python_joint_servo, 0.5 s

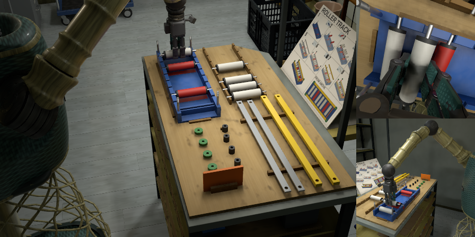R joints 132 -7 40 89 -31 -52 69, 719 174 91, -1 0 -100, -27 -96 0, 30. Torso joints 628. Base. Camera 12 -1339 989, 33 73 -60, 89 -45 -5
arm.servo_j([2.298, -0.122, 0.692, 1.562, -0.549, -0.905, 1.208])
arm.gripper.move(0.030)
torso.move(0.628)
base.move(0.000, 0.000, 0.000)

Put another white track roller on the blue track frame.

arm.servo_j([2.289, -0.128, 0.687, 1.558, -0.550, -0.898, 1.208])
arm.gripper.move(0.002)
